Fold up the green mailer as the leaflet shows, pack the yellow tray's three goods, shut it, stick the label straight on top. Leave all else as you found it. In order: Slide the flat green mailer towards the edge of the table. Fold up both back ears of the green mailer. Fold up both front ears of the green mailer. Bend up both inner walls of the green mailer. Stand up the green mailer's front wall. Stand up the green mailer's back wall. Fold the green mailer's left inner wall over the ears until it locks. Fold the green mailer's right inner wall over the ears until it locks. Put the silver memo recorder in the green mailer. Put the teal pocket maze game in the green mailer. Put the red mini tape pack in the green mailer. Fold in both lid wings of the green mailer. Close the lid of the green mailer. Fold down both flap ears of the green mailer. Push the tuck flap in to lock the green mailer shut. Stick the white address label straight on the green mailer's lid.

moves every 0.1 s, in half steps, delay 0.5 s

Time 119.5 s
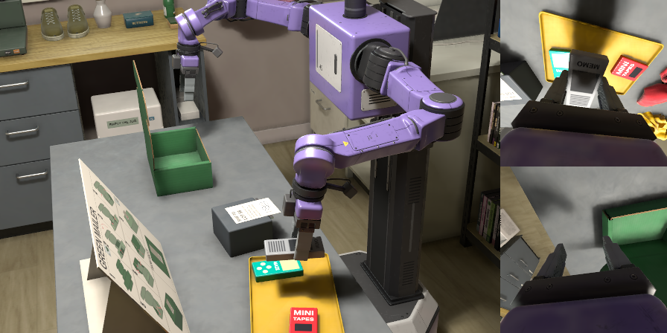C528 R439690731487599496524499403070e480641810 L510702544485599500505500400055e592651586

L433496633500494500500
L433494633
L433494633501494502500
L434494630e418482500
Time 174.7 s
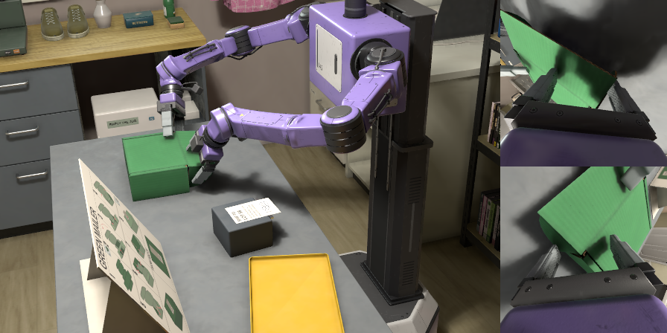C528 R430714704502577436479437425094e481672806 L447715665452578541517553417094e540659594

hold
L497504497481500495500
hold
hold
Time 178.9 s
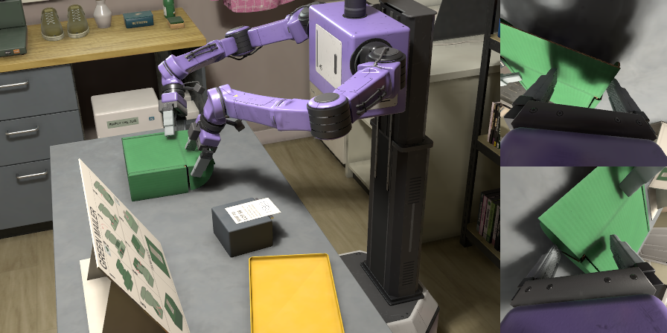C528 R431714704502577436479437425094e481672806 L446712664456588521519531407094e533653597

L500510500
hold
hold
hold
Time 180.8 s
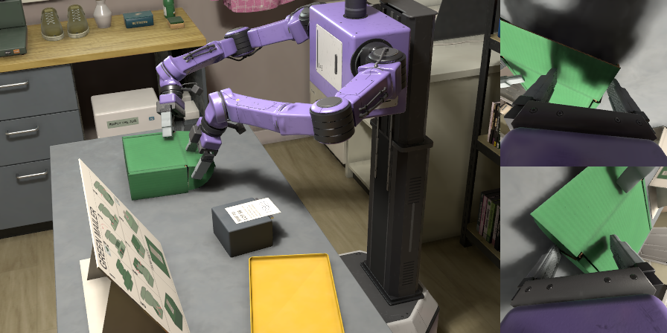C528 R430714703502577436479437425094e480673804 L447713664455586523519534408094e534655597

hold
L496514500
hold
hold
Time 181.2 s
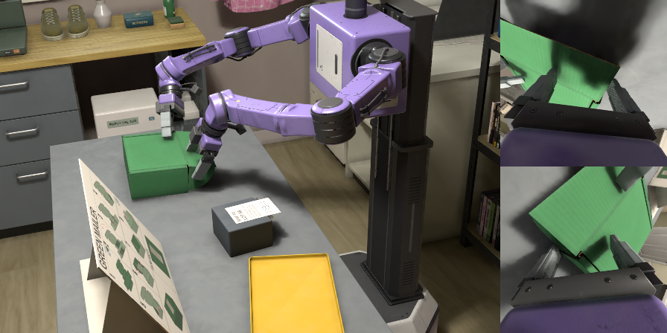C528 R429714703502577436479437425094e480673804 L447714664456586524518536408094e534655596

hold
hold
R496502500
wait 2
L496514500499500498500
hold
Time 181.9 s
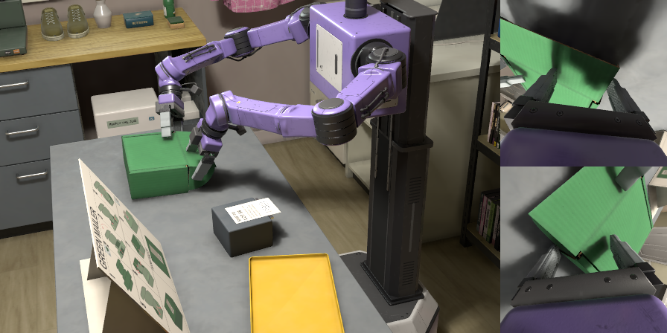C528 R429714703502577436479437425094e480673804 L447714664455586525519537409094e535656596

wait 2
L496512500
L496510500502500499500
R497504497
R495504498 L496512500503498501500
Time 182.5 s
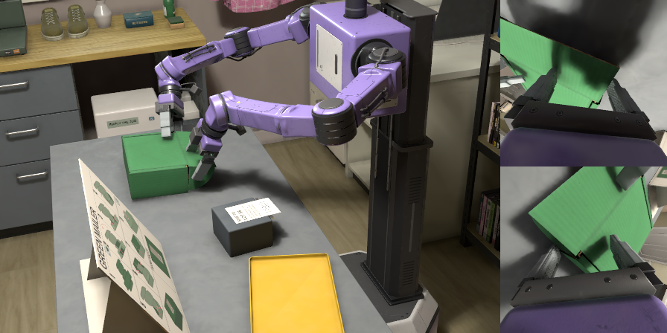C528 R429714703502577436479437425094e480673804 L447714664455586526519537409094e535656596

L496514502503498501500
R495502498 L498516501504500500500
R495502498 L498516501504500500500
hold
hold
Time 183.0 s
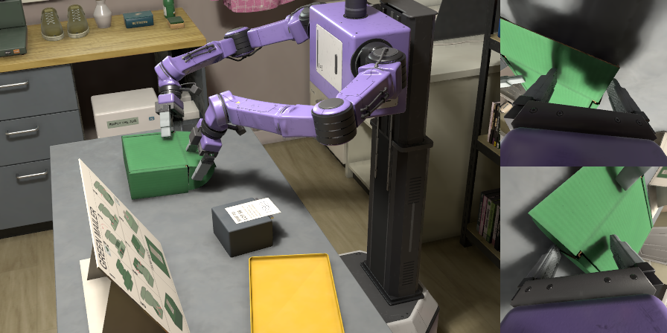C528 R429714703502577436479437425094e480673804 L447714664456586526519538409094e535656596

hold
R496502500 L494506501
L494502501
R496502500 L494500501502500499500
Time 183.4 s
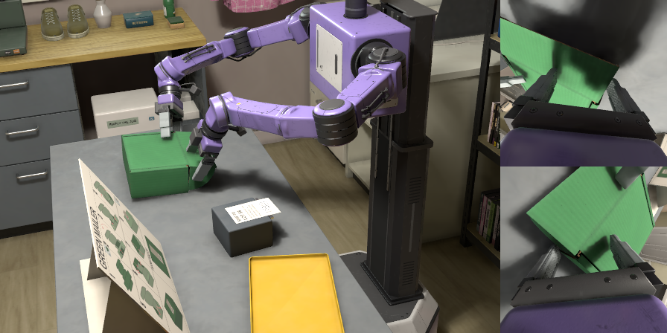C528 R428714703502577436479437425094e480673803 L447714664455585527519539410094e535656596

L496504500503500501500
R497500499 L496508502
R497500499 L498512501
R495500498 L498514501
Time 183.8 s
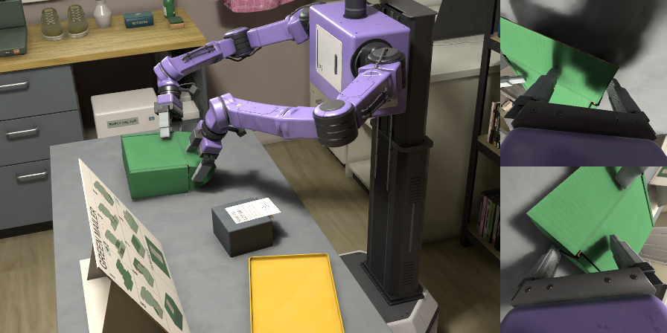C528 R428714703502577436479438425094e480673803 L447714664455585528519540410094e536656596

L498518501
hold
hold
hold
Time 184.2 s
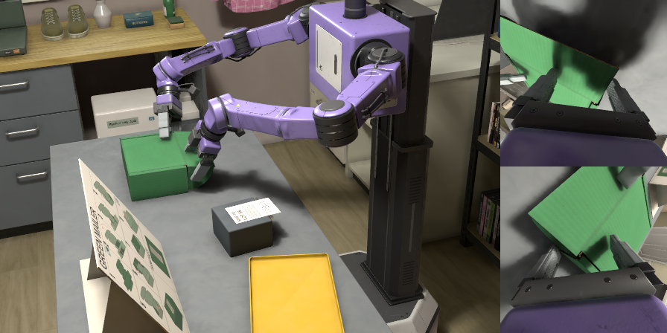C528 R428714703502577436479438425094e480673803 L446714664454584529519541411094e536656596

L496506500497498497500
L496498500494498496500
R500502500 L496496500
L498496501
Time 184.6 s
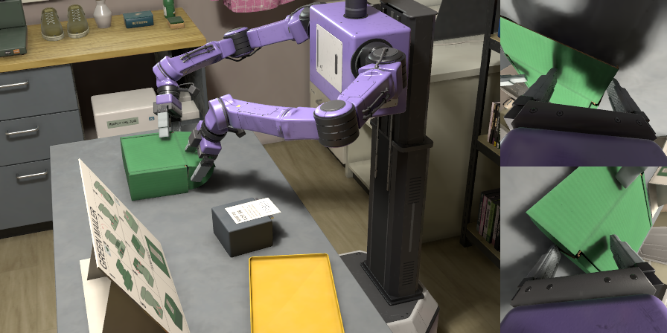C528 R427714703502577436479437425094e480672802 L446715664454584530518542411094e536656596

R503502501
hold
R497502499 L498508501
R495502498 L498514501
R493500499 L498518501
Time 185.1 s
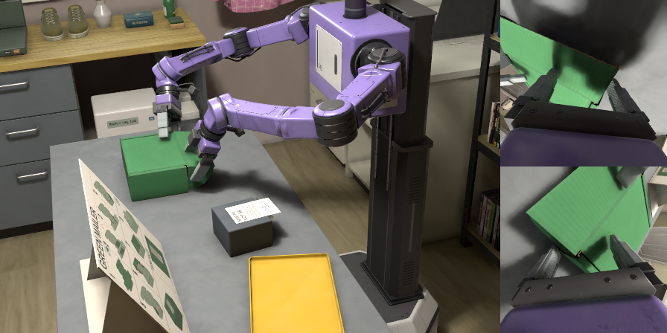C528 R427714703502577436479438425094e480672803 L446714664455585529519540411094e535655596

R490500498 L498522501
hold
hold
L496518500
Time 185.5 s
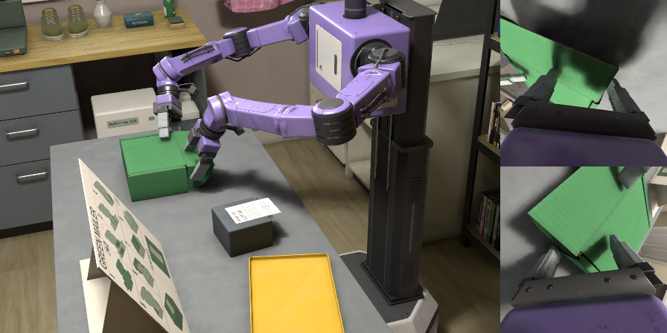C528 R427714703502577436479438425094e480672803 L446714664455585528519540410094e535655596

hold
hold
L496512500492500497500
L495504498488498497500e485502511
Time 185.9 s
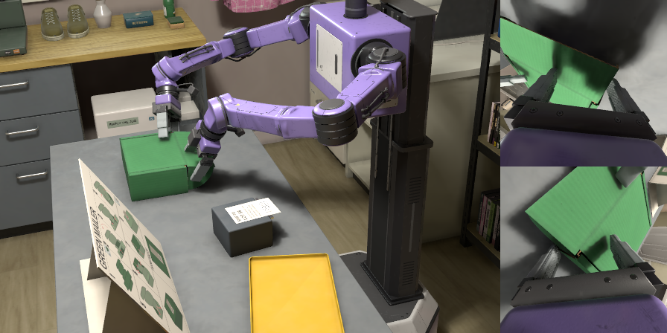C528 R426714703502577436479438425094e479672802 L446714664454584529518541411094e535656596

L497498497486498497500
L497494499486498497500
R500502500 L498496501490500498500
hold
hold
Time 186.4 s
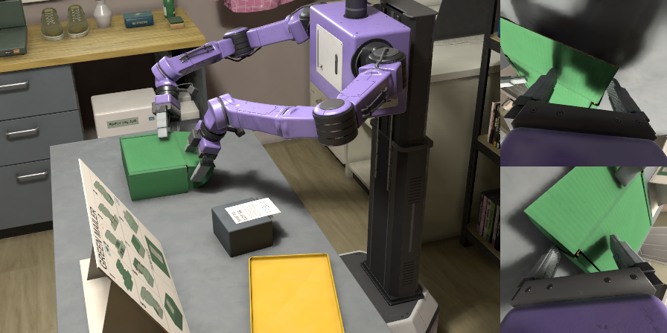C528 R426714703502577436479438425094e479672802 L446714664455584529518540410094e535656596

R500502500
hold
hold
hold
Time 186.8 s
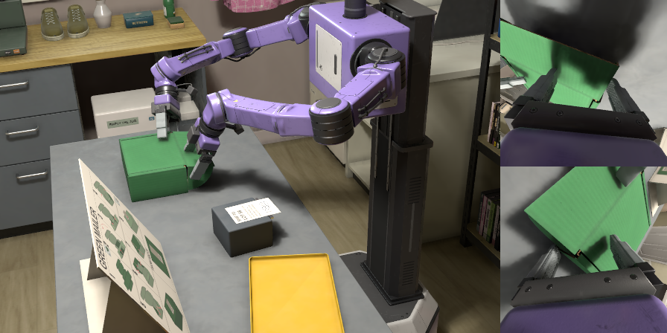C528 R426714702502577436479438425094e479672802 L446713663456586524519535408094e534655597

hold
R503500501
hold
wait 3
L499506503505500502500
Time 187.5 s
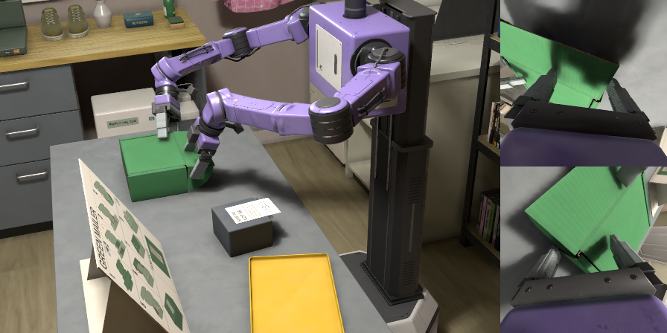C528 R426714703502577436479438425094e479672802 L446713663456587523519534408094e533655597

R498500501 L499508503510500502500
L499510503512500502500
L500510500507500501500
hold
L500508500
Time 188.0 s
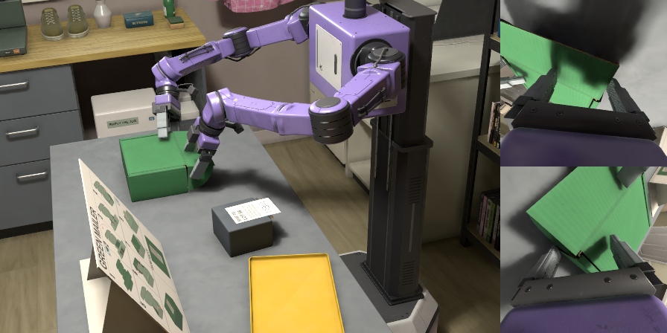C528 R426714703502577436479438425094e479672802 L446713663456587524519535408094e534655597

hold
hold
hold
L500506500
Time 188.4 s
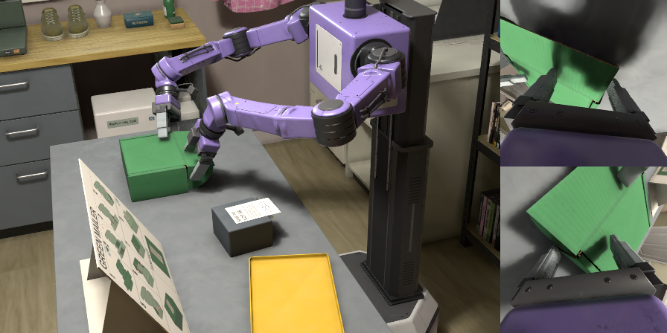C528 R426714703502577436479438425094e479672802 L445714664455585528519540410094e535656596

R499500498
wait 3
R497500499 L500510500
R496500500 L500512500
R493500499 L498516501
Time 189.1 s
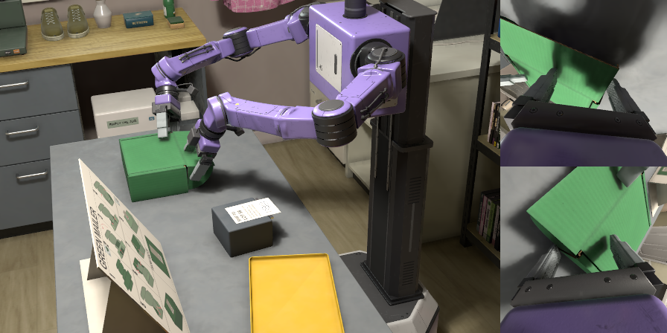C528 R426714703502577436479437425094e479672802 L445714664454584528519540410094e535656596

R493502499 L497520499
R493502499 L497520499497500497500
hold
L497518499
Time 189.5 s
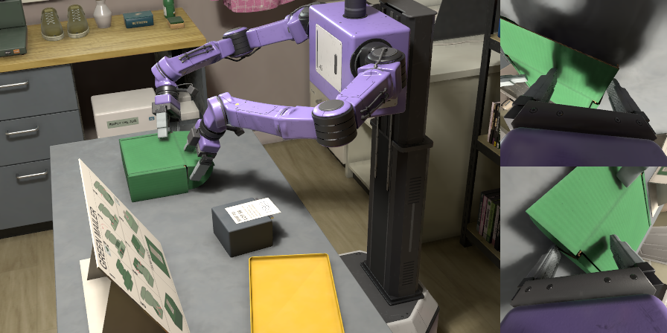C528 R426714703502577436479438425094e479672802 L445714664454584528519540410094e535656596

hold
hold
hold
hold
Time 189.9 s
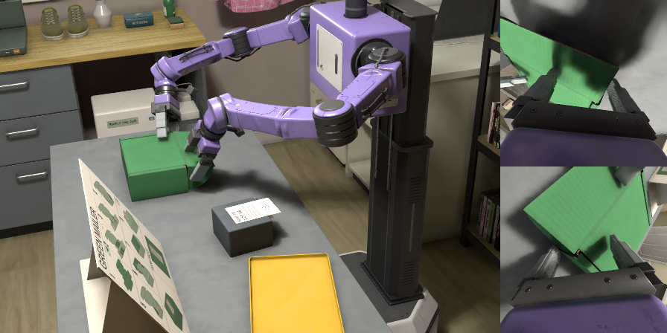C528 R426714703502577436479437425094e479672801 L446714664454584529518541410094e535656596

R495502498
R493502499
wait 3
L497508499495498498500
L499500498
L499498498
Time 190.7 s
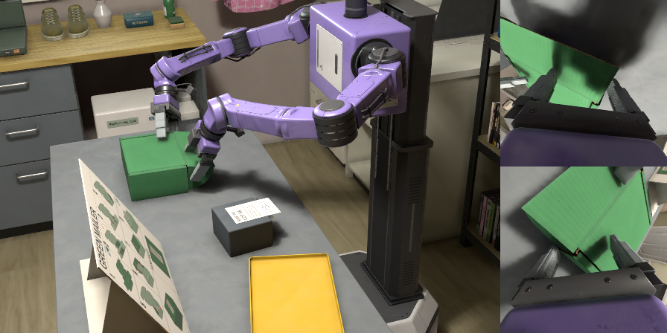C528 R425714702502577436479437425094e479672801 L446714664455584529518541410094e535657596

hold
L500504500
L500510500496500500500
L497514499493500499500
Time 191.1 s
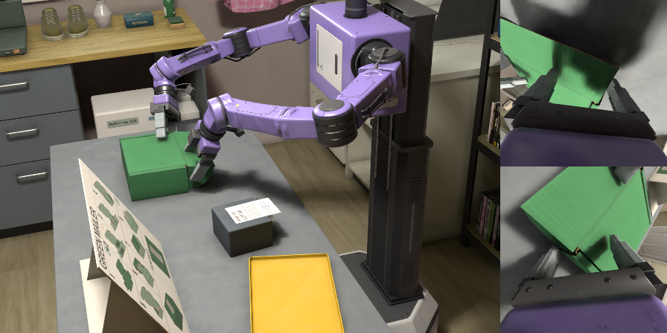C528 R425714702502577436479438425094e479672801 L446714664455584529518541410094e535656596

R497502499 L497518499
L497518499492500497500
hold
hold
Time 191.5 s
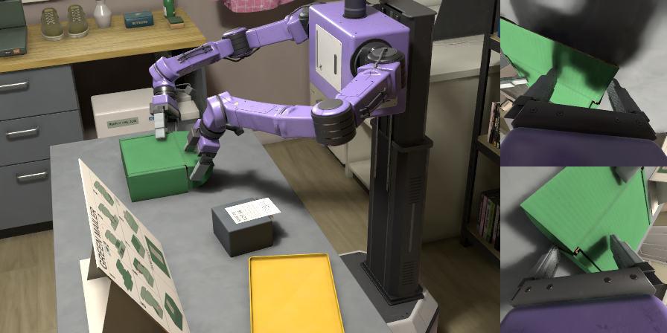C528 R425714702502577436479438425094e479672801 L445714664455585528519539410094e535656596

hold
hold
hold
hold
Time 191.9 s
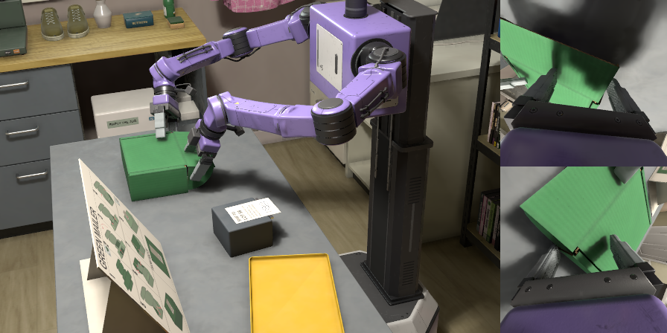C528 R425714702502577436479437425094e479672801 L446715664455585526519538409094e534656597

R500500500e502508499
hold
hold
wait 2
R499494507513498499500 L499504498481498495500
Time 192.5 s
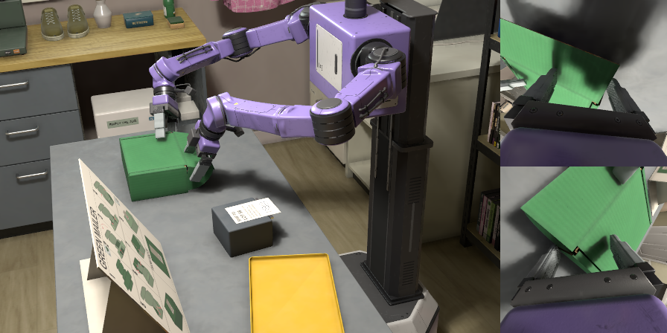C528 R425714702502577436479437425094e479672801 L445715664455586526519537409094e534656597

R498488512524496501500 L498496496468498492500
R498482516538494503500 L498496496468498492500
R497484514545494505500 L497500497478500494500
R498482512550494505500
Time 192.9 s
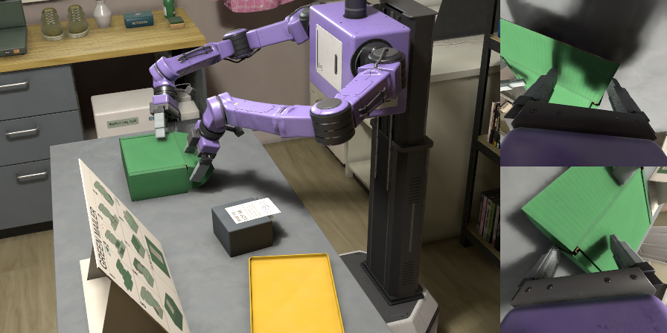C528 R425714702502577436479437425094e479673801 L445715664455586526519537409094e534656597

R499482507552494504500e474454439
R499480503552494504500 Le495506504
R498480496552496504500
R495478487552496504500
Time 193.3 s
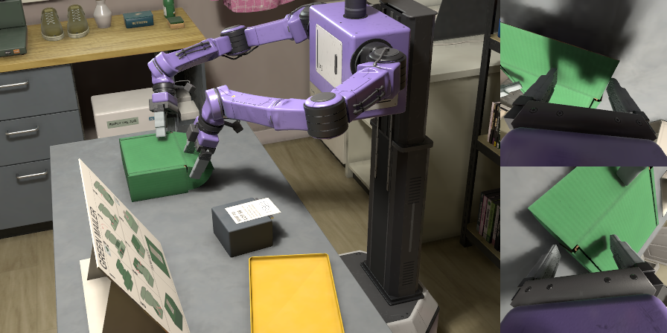C528 R425712704502584446481448417094e477669799 L445713663458589515520526405094e531653599

R490478472549494508500
R479484440538488512500
R467492407525482518500
R462504395515480520500e522496358
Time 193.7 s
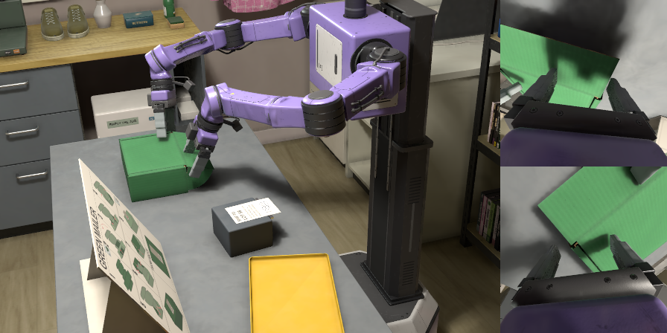C528 R425709705502596471485472405094e473662790 L445713663458590513520523405094e529652600

R464514400509480520500
R476528432
R486538462 L502510499495498498500
R494534485 L508510499482496503500
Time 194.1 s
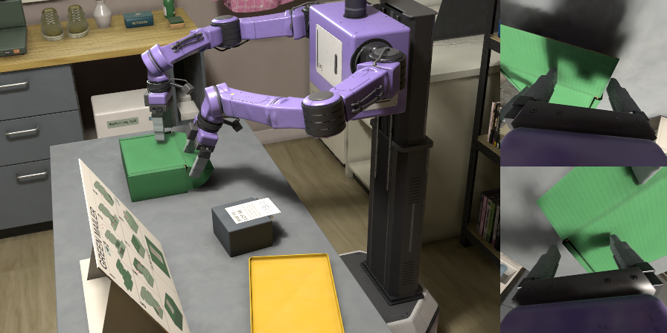C528 R423706700498600496490496401094e471654774 L445713663458590513520523405094e530652600

L518512501469492509500e484494513
L526520500459492511500
L527528497457492512500
L521544493466494508500
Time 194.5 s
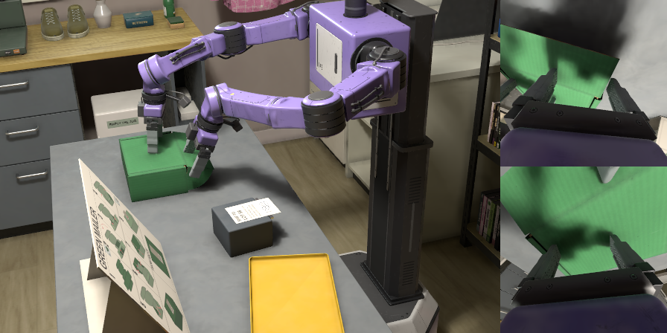C528 R418708685489599501500501400093e475653751 L445713663458590513520524405094e529652600

L509560490
L485564485
L470568480
L458556479e484528518
